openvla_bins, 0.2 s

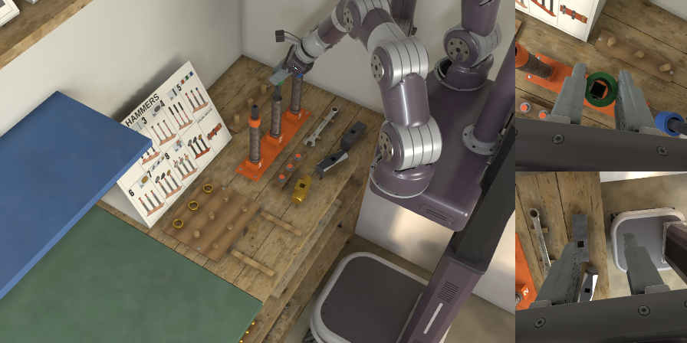R 391 -273 1742, 8 50 86, 89 36 -29, 46. L 55 -279 1700, -57 36 74, 29 -75 59, 32. Base. Camera 1452, 1 -62 -79

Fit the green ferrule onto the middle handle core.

128 128 128 128 128 128 125 128 133 135 128 128 128 60 128 128 128
